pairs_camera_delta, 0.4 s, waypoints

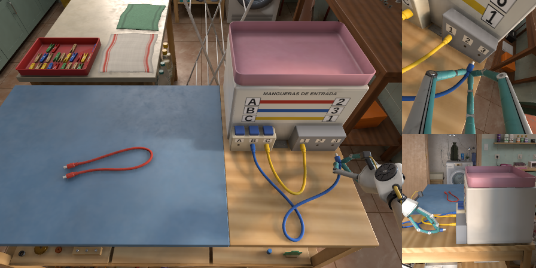R 468 101 822, -2 -14 99, 100 -2 2, 6, tips 0 -14 198, 6 7 197, 0 5 195. Camera 771, 0 -61 -79

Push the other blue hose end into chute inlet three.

position x=+13 y=-18 z=+29 rotation rx=-0.1 ry=+1.3 rz=+0.7 grip=+46 thumb thumb_x=+0 thumb_y=+36 thumb_z=-16 index index_x=-38 index_y=-26 index_z=-25 middle middle_x=+33 middle_y=-24 middle_z=-22
